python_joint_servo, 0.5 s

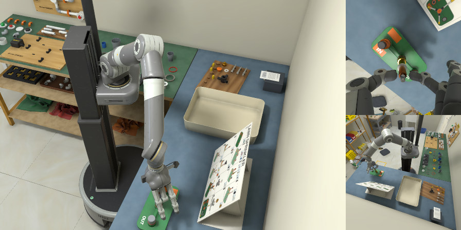R joints 48 46 -30 94 16 53 -41, 275 -565 125, 2 -5 -100, 45 -89 5, 26, tips 0 -26 157, 30 112 167, 0 23 159, -30 113 167. Torso joints 828. Base. Camera 337 -1371 1413, 0 70 -71, 100 -1 0
arm.servo_j([0.832, 0.799, -0.520, 1.642, 0.282, 0.917, -0.716])
arm.gripper.move(0.026)
arm.move_thumb(0.000, -0.026, 0.157)
arm.move_index(0.030, 0.112, 0.167)
arm.move_middle(0.000, 0.023, 0.159)
arm.move_ring(-0.030, 0.113, 0.167)
torso.move(0.828)
base.move(0.000, 0.000, 0.000)

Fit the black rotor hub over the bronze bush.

arm.servo_j([0.800, 0.737, -0.547, 1.659, 0.235, 0.967, -0.703])
arm.gripper.move(0.036)
arm.move_thumb(0.000, -0.034, 0.158)
arm.move_index(0.030, 0.124, 0.158)
arm.move_middle(0.000, 0.032, 0.161)
arm.move_ring(-0.030, 0.125, 0.157)
